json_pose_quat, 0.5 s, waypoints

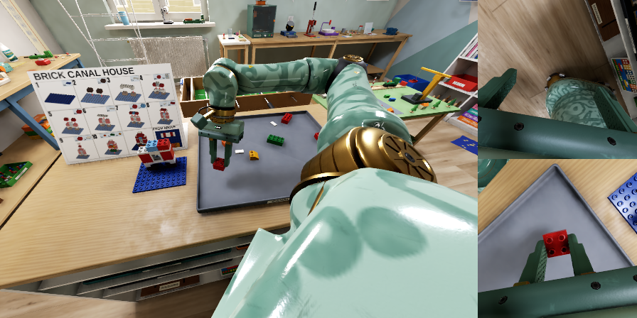R 390 -310 892, -8 30 -95, 97 25 -1, 30. L 396 239 666, 0 0 -100, 0 -100 0, 110. Base. Head -58 46. Camera 175 -68 1229, 37 -59 -72, -85 -53 0
{"right": {"position": [0.390, -0.310, 0.892], "rotation": [0.126, -0.606, -0.780, -0.093], "gripper": 0.030}, "left": {"position": [0.396, 0.239, 0.666], "rotation": [0.001, -1.000, 0.000, 0.001], "gripper": 0.110}, "base": [0.000, 0.000, 0.000], "head": [-1.012, 0.803]}

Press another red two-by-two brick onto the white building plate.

{"right": {"position": [0.515, -0.263, 0.937], "rotation": [0.089, -0.817, -0.555, -0.129], "gripper": 0.019}, "left": {"rotation": [0.000, -1.000, 0.000, 0.001]}}
